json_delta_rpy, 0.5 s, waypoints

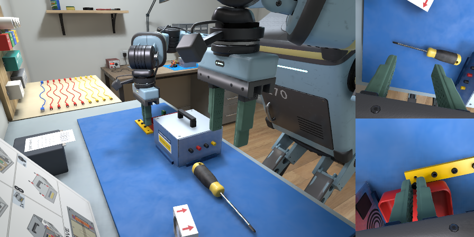R 550 -189 52, 0 1 -100, 2 -100 -1, 8. L 561 224 203, 0 0 -100, 2 -100 0, 50. Base. Camera 779 472 365, -42 -81 -40, -88 47 -1

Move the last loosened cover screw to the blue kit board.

{"right": {"position": {"x": -1.3, "y": -0.8, "z": -21.5}, "grip": 0.00}, "left": {"position": {"x": -0.1, "y": -0.1, "z": -0.3}}, "base": {"forward": 0.1, "left": -0.1, "turn_left": 0.0}}
